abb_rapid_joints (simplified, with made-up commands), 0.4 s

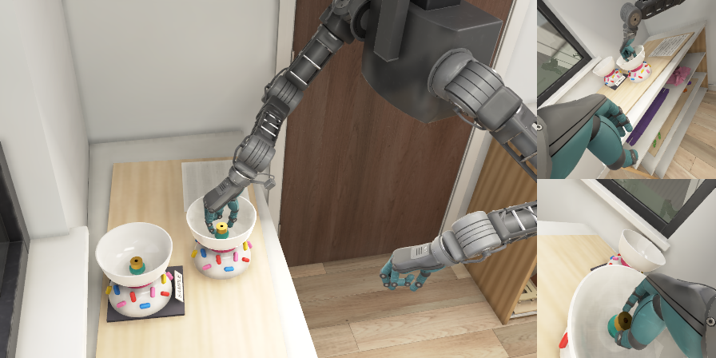R joints 38 5 -55 82 4 -78 54, 580 37 131, 0 0 -100, 100 0 0, 20, tips 13 21 125, 17 69 126, 6 45 70, -11 42 62. L joints -46 45 46 124 85 -72 -43, 320 448 212, 0 0 -100, -77 64 0, 30, tips 15 -25 124, 23 -69 126, 6 -69 125, -10 -40 66. Torso joints 458. Base. Camera 1008 1047 1183, -38 -68 -63, -89 45 4
T_ROB_R: MoveAbsJ [38.1,4.9,-54.8,81.8,3.8,-78.3,54.3], v10, fine, tool0;
T_ROB_R: g_MoveTo 20.5;
T_ROB_R: Set_thumb [13.2,21.4,124.6];
T_ROB_R: Set_index [17.4,69.0,125.7];
T_ROB_R: Set_middle [6.3,44.7,69.6];
T_ROB_R: Set_ring [-10.7,41.8,62.3];
T_ROB_L: MoveAbsJ [-45.5,44.9,45.7,124.4,84.9,-71.7,-43.2], v10, fine, tool0;
T_ROB_L: g_MoveTo 29.8;
T_ROB_L: Set_thumb [14.9,-24.6,124.0];
T_ROB_L: Set_index [23.3,-69.4,125.7];
T_ROB_L: Set_middle [6.1,-69.3,125.5];
T_ROB_L: Set_ring [-10.2,-40.2,65.6];
Set_torso [457.9];
Set_base [0.0,0.0,0.0];

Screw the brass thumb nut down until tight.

T_ROB_R: g_MoveTo 0.6;
T_ROB_R: Set_thumb [1.4,36.8,124.9];
T_ROB_R: Set_index [28.6,54.9,123.9];
T_ROB_R: Set_middle [6.3,44.6,68.9];
T_ROB_R: Set_ring [-10.7,41.7,61.5];
T_ROB_L: g_MoveTo 29.9;
T_ROB_L: Set_thumb [15.0,-25.0,124.0];
T_ROB_L: Set_index [23.4,-70.0,125.4];
T_ROB_L: Set_middle [6.0,-69.8,125.2];
T_ROB_L: Set_ring [-10.2,-40.4,65.3];
Set_base [0.1,-0.1,0.0];
